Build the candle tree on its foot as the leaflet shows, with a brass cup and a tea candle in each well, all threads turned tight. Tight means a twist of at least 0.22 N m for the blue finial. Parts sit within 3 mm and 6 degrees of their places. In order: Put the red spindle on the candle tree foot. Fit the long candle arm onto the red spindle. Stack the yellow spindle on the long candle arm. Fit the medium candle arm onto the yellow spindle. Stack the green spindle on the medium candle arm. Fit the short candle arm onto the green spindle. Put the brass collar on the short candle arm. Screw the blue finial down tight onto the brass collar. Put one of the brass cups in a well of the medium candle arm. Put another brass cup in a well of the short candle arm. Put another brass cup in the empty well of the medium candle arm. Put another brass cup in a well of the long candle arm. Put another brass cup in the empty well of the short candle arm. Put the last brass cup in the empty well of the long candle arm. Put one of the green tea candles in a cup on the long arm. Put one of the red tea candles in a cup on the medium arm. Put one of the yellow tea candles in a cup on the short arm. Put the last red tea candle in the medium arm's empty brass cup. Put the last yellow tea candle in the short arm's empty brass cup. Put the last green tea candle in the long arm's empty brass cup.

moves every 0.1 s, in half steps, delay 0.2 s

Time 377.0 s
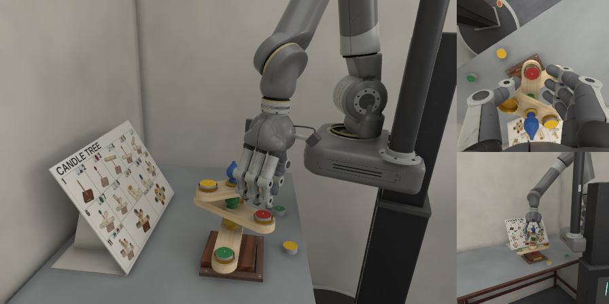C520 R527579409496600496438495421047t500464676i530534678m500534678r470534678e578444467

R497434501
R496452501
R496468499
R498484499
hold
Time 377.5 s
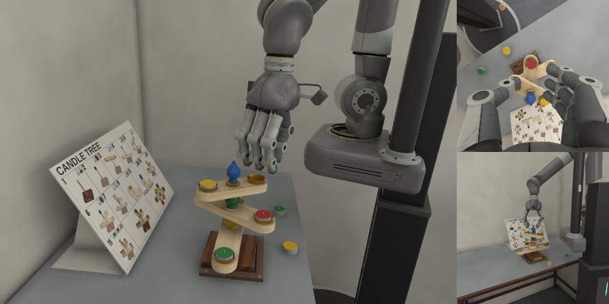C520 R527560409496600496438494421047t500464676i530534678m500534678r470534678e596442466

hold
hold
hold
B497500497
B487500487
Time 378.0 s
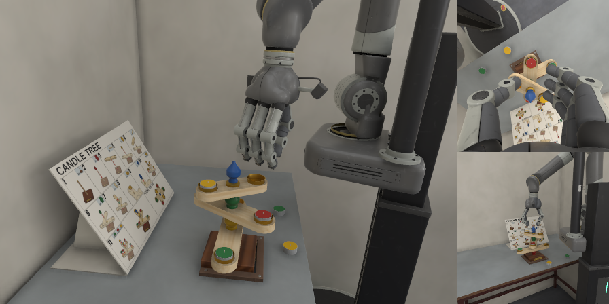C520 R526558409497600496438495421047t500464676i530534678m500534678r470534678e597442466

B473501474
R504498499 B460501461
B451502453
R500500500 B445503445
B441503443
